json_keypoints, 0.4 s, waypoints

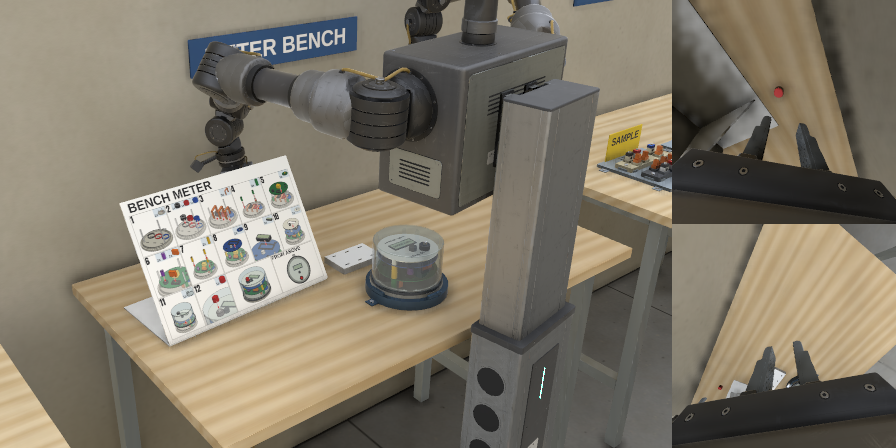R 430 -341 316, 0 1 -100, -82 -58 0, 26. L 595 126 112, -13 -10 -99, 67 -74 -1, 36. Base. Camera -725 1219 893, 61 -66 -43, -73 -68 1
{"right": {"points": [430.6, -342.0, 436.4, 449.3, -327.7, 316.5, 411.5, -354.4, 316.3]}, "left": {"points": [610.7, 138.3, 230.6, 613.6, 105.2, 111.9, 575.8, 146.5, 112.7]}, "base": [0.0, 0.0, 0.000]}

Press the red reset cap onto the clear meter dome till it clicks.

{"right": {"points": [430.3, -341.6, 436.9, 449.1, -327.6, 316.9, 411.2, -354.3, 316.9]}, "left": {"points": [610.1, 151.5, 168.5, 611.8, 117.2, 50.2, 575.6, 160.0, 50.5]}}
